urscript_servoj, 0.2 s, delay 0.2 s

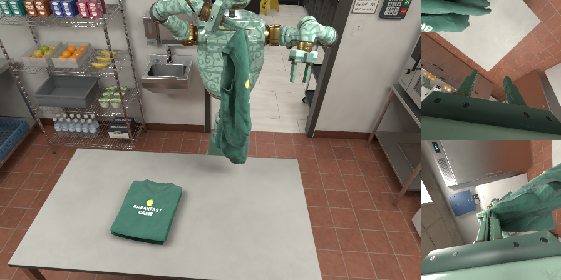R joints 133 25 -107 66 -28 63 27, 507 -2 867, 19 91 -36, -7 -36 -93, 2. L joints 108 48 -79 90 130 -116 103, 518 269 650, 37 -9 -93, -32 92 -22, 57. Torso joints 604. Base. Camera 1648 -96 1297, -75 -1 -66, -1 100 0
servoj([2.3205, 0.4334, -1.8640, 1.1442, -0.4887, 1.0970, 0.4626]) # right
rq_move(249) # right
servoj([1.8841, 0.8416, -1.3733, 1.5770, 2.2671, -2.0330, 1.8059]) # left
rq_move(123) # left
set_torso([0.604])
set_base([0.000, 0.000, 0.0000])

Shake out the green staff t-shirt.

servoj([2.3209, 0.4344, -1.8638, 1.1459, -0.4878, 1.0951, 0.4645]) # right
rq_move(255) # right
servoj([1.7276, 0.9374, -1.2656, 1.7262, 2.1568, -1.8996, 1.4882]) # left
rq_move(130) # left
set_base([0.000, 0.000, -0.0002])
